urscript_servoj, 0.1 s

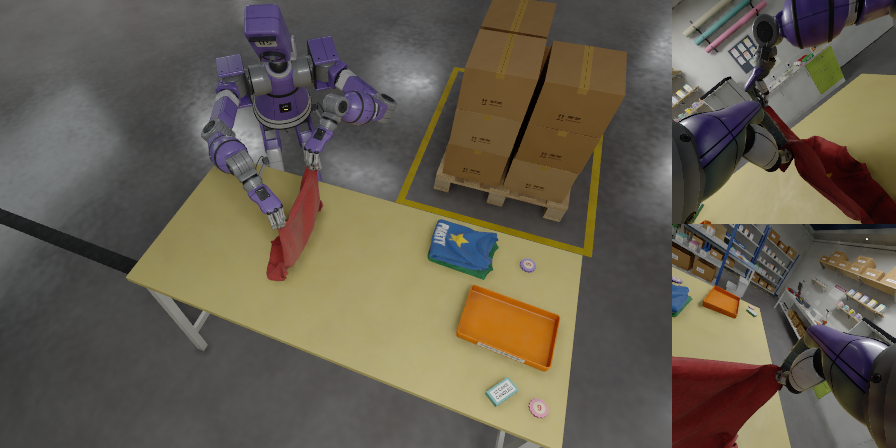R joints 117 20 -59 44 71 -59 -5, 767 -132 326, 24 11 -97, 88 40 26, 0, tips 18 46 122, 16 59 126, 4 50 123, -12 50 122. L joints 102 35 -50 108 69 -74 19, 548 24 327, 18 -19 -96, -68 69 -26, 0, tips 15 -42 122, 17 -58 125, 4 -55 125, -13 -51 122. Torso joints 420. Base. Camera 1634 -108 1432, -59 11 -80, 25 97 -5
servoj([2.0365, 0.3510, -1.0287, 0.7757, 1.2396, -1.0311, -0.0920]) # right
rq_move(255) # right
set_thumb([0.018, 0.046, 0.122]) # right
set_index([0.016, 0.059, 0.126]) # right
set_middle([0.004, 0.050, 0.123]) # right
set_ring([-0.012, 0.050, 0.122]) # right
servoj([1.7752, 0.6098, -0.8647, 1.8775, 1.2012, -1.2922, 0.3266]) # left
rq_move(255) # left
set_thumb([0.015, -0.042, 0.122]) # left
set_index([0.017, -0.058, 0.125]) # left
set_middle([0.004, -0.055, 0.125]) # left
set_ring([-0.013, -0.051, 0.122]) # left
set_torso([0.420])
set_base([0.000, 0.000, 0.0000])

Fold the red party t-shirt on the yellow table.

servoj([2.0323, 0.3619, -1.0269, 0.7902, 1.2395, -1.0348, -0.0888]) # right
set_thumb([0.019, 0.069, 0.109]) # right
set_index([0.019, 0.037, 0.117]) # right
set_middle([0.005, 0.047, 0.121]) # right
servoj([1.7767, 0.6038, -0.8673, 1.8801, 1.1965, -1.2947, 0.3352]) # left
set_thumb([0.019, -0.068, 0.109]) # left
set_index([0.019, -0.039, 0.117]) # left
set_middle([0.005, -0.046, 0.121]) # left
set_ring([-0.013, -0.052, 0.122]) # left
set_base([0.002, 0.003, -0.0002])
